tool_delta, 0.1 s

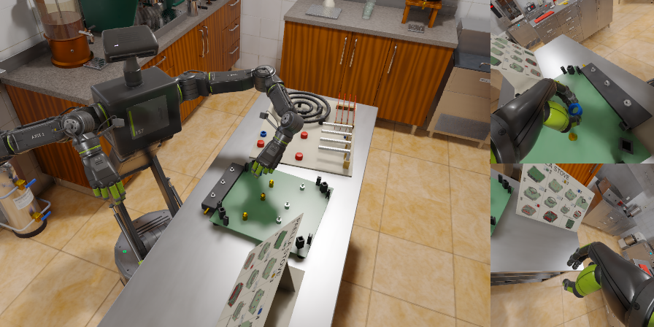R -352 782 753, 0 100 0, 63 0 -78, 28, tips 16 25 124, 24 69 125, 7 69 125, -10 41 66, -22 39 60. L 78 936 1042, -22 97 14, 52 -1 85, 22, tips 15 -27 124, 24 -64 126, 6 -64 125, -10 -43 56, -22 -41 51. Base. Camera 1948, 2 65 76, 100 -3 0

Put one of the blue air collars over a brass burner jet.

R500500500500500500499t500500500i500500500m500501500r500500500l500500500 L484440497502499494485t502489497i499509497m500503499r500500500l501500500 B500500500
